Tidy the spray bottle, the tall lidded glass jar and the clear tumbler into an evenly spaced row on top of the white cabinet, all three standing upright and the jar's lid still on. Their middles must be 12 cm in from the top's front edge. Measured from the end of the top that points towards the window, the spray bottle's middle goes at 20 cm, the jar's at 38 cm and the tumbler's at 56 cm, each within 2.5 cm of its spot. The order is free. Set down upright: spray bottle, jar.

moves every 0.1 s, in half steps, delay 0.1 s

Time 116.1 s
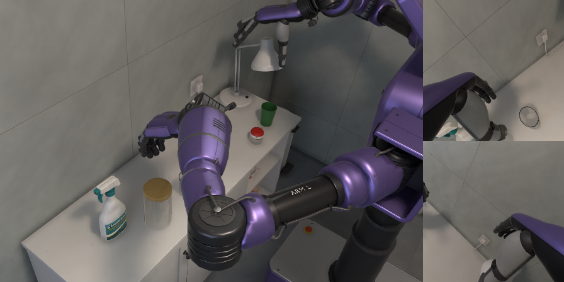C542 R564721635484599502411484542168t526481716i537682718m507683719r478684713l451681680e689693701 L482767528500600500578500437093t527478717i537358719m507358719r478357713l452354691e518681383

L424452439e513486476
L422458440501500502500
L422460438
L421466436499500503500
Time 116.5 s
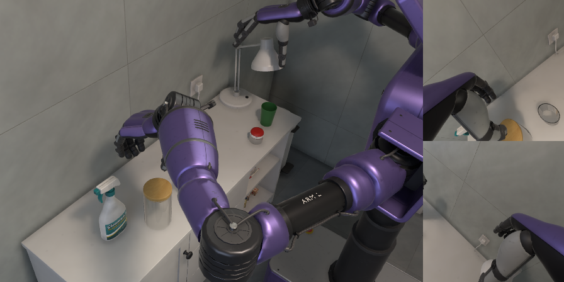C542 R564721635483599502411484542168t526481716i537682718m507683719r478684713l451681680e689693701 L466757515501600500577499436093t527478717i537358719m507358719r478357713l452354691e524679373

L419470437
L421476436501500502500
L424480437e497498503
L427484440e492496509
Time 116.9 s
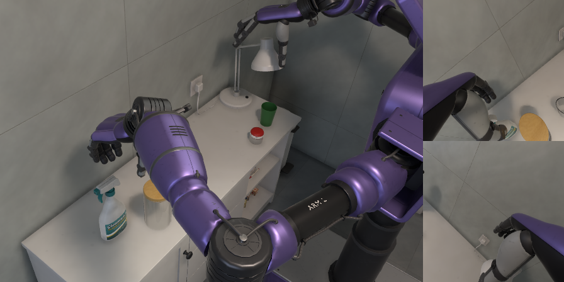C542 R564721635483599502411484542168t526481716i537682718m507683719r478684713l451681680e689693701 L448752502502600500575499434093t527478717i537358719m507358719r478357713l452354691e528679368

L436488450499498504500e489498512
L452494459e486502515
L475498477e486500520
hold
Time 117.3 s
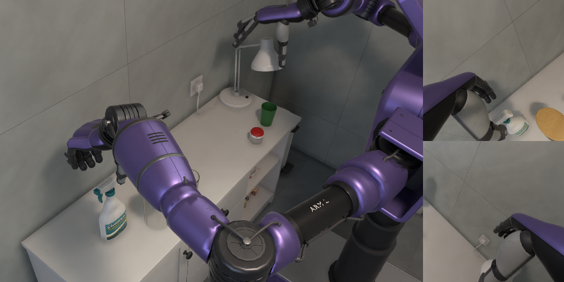C542 R564721635483599502411484542168t526481716i537682718m507683719r478684713l451681680e689693701 L435750492502600500575499434093t527478717i537358719m507358719r478357713l452354691e529679366

L504498501
hold
hold
hold
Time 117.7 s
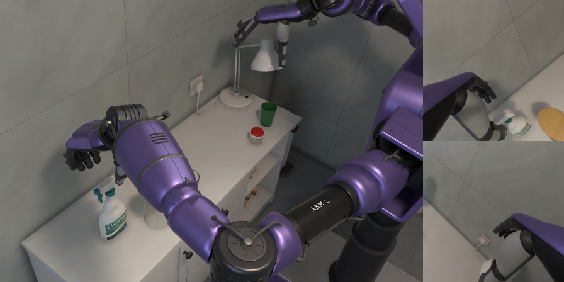C542 R564721635484599502411484542168t526481716i537682718m507683719r478684713l451681680e689693701 L435750492500600500576500435093t527478717i537358719m507358719r478357713l452354691e530679365

L504518499t500491500i500508500m500509500r500509500l500508500
L504542499501502502500t500488500i500512500m500512500r500512500l500511500
L504558499t500489500i500512500m500512500r500512500l500511500
L504554499t500490500i500512500m500512500r500512500l500511500
